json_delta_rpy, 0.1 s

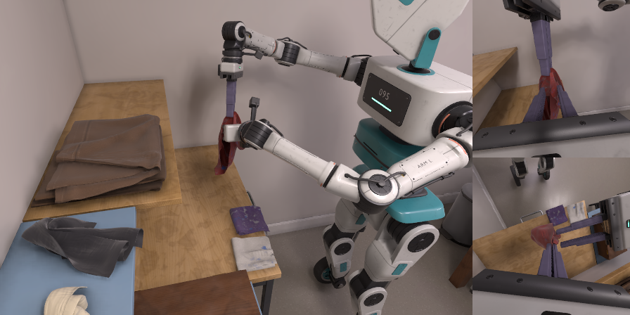R 583 -178 1127, 7 24 -97, 42 88 25, 2. L 578 -130 1091, 5 -91 -41, -100 -4 -4, 31. Base. Camera 764 756 1575, -18 -81 -55, -98 20 3

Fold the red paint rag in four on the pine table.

{"right": {"grip": 0.00}, "left": {"position": {"x": -0.2, "y": -3.9, "z": -2.8}}}
